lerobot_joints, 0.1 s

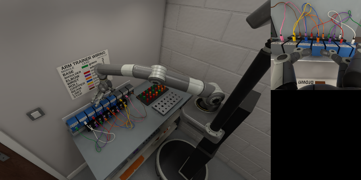R joints -47 64 -34 44 -120 -94 142, 671 432 324, 0 0 -100, -1 100 0, 25, tips 0 -26 158, 30 124 157, 0 23 160, -30 125 157. Torso joints 965. Base. Camera -53 759 1084, 56 -49 -67, -68 -74 -2
{"j1.pos": -47.5, "j2.pos": 63.7, "j3.pos": -34.3, "j4.pos": 43.6, "j5.pos": -120.5, "j6.pos": -94.3, "j7.pos": 141.9, "grip.pos": 17, "thumb_x.pos": 0.0, "thumb_y.pos": -25.7, "thumb_z.pos": 158.1, "index_x.pos": 30.3, "index_y.pos": 124.5, "index_z.pos": 156.9, "middle_x.pos": 0.0, "middle_y.pos": 23.1, "middle_z.pos": 160.1, "ring_x.pos": -30.3, "ring_y.pos": 124.7, "ring_z.pos": 157.0, "t1.pos": 965.1, "forward.pos": 0.0, "left.pos": 0.0, "turn_left.pos": 0.0}

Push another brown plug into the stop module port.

{"j1.pos": -46.5, "j2.pos": 65.7, "j3.pos": -33.6, "j4.pos": 39.0, "j5.pos": -119.6, "j6.pos": -97.0, "j7.pos": 144.9, "grip.pos": 17, "thumb_x.pos": 0.0, "thumb_y.pos": -26.0, "thumb_z.pos": 158.0, "index_x.pos": 30.3, "index_y.pos": 124.1, "index_z.pos": 157.3, "middle_x.pos": 0.0, "middle_y.pos": 24.1, "middle_z.pos": 160.0, "ring_x.pos": -30.3, "ring_y.pos": 124.9, "ring_z.pos": 156.7, "t1.pos": 965.2, "forward.pos": 0.1, "left.pos": 0.0, "turn_left.pos": 0.0}
